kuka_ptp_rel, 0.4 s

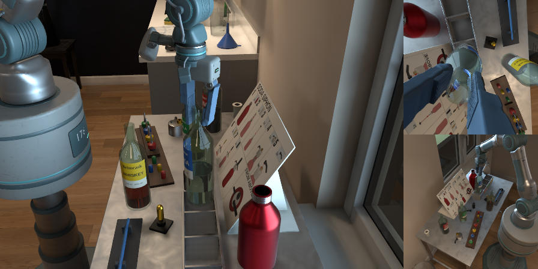R joints 24 30 101 0 50 -89, 530 -227 322, -1 0 -100, -91 42 1, 27. Torso joints 306. Base. Camera 581 -978 707, -4 87 -50, 100 3 -1

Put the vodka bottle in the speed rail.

PTP_REL {A1 -0.14, A2 1.35, A3 0.65, A4 -0.27, A5 -1.79, A6 0.91}
GRIP(17.1)
